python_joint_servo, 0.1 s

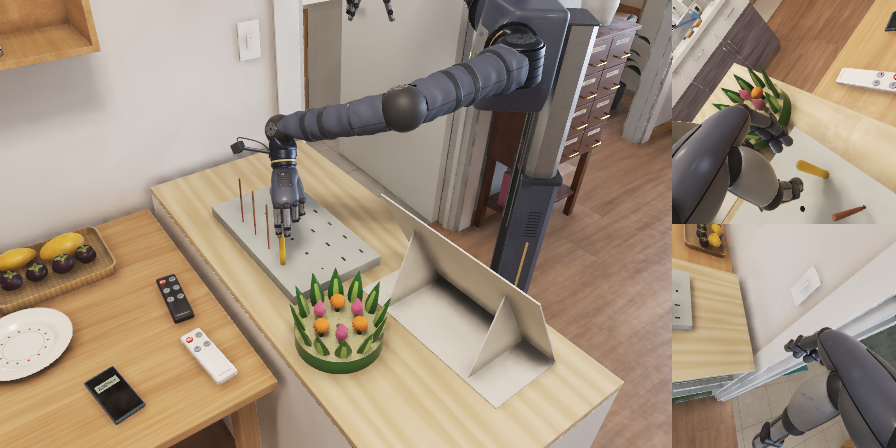R joints 145 56 -112 136 92 -78 78, 403 -181 455, 0 0 -100, 100 0 0, 96, tips 15 -12 123, 21 106 124, 4 106 125, -13 107 122, -28 104 102. L joints 85 41 -109 67 67 -93 133, 590 425 149, -1 0 -100, 22 -98 0, 38, tips 15 -20 124, 24 -73 125, 6 -73 126, -10 -41 66, -21 -39 59. Torso joints 820. Base. Camera 412 1485 959, 4 -80 -60, -100 -6 2
right.servo_j([2.536, 0.973, -1.961, 2.366, 1.608, -1.358, 1.354])
right.gripper.move(0.096)
right.move_thumb(0.015, -0.012, 0.123)
right.move_index(0.021, 0.106, 0.124)
right.move_middle(0.004, 0.106, 0.125)
right.move_ring(-0.013, 0.107, 0.122)
right.move_little(-0.028, 0.104, 0.102)
left.servo_j([1.478, 0.709, -1.904, 1.162, 1.173, -1.616, 2.321])
left.gripper.move(0.038)
left.move_thumb(0.015, -0.020, 0.124)
left.move_index(0.024, -0.073, 0.125)
left.move_middle(0.006, -0.073, 0.126)
left.move_ring(-0.010, -0.041, 0.066)
left.move_little(-0.021, -0.039, 0.059)
torso.move(0.820)
base.move(0.000, 0.000, 0.000)

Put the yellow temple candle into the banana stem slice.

right.servo_j([2.536, 0.975, -1.961, 2.367, 1.608, -1.359, 1.353])
left.servo_j([1.475, 0.711, -1.903, 1.166, 1.169, -1.612, 2.329])
left.move_ring(-0.010, -0.041, 0.065)
